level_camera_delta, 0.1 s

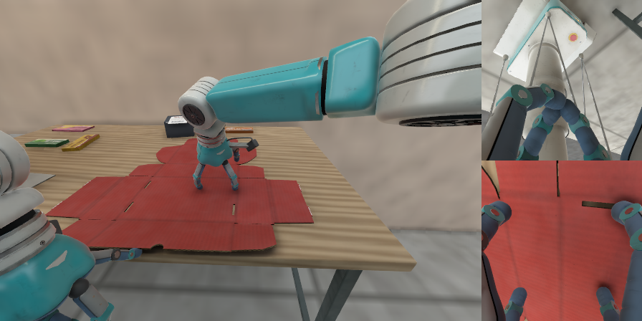R -59 253 412, 2 91 41, -73 30 -61, 113, tips 0 -63 123, 63 0 124, 0 63 123, -63 0 123. L -177 276 89, 24 96 -12, 8 11 99, 92, tips 0 98 106, 5 0 116, 0 -7 117, -5 0 116. Base. Head -2 28. Camera 1067, 0 47 88, 100 0 0

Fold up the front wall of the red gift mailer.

R501510500501500501502t500500500i499500500m500502500r500500500 L501497503501500500485t500504496i488500491m500513491r512500491 B500500500
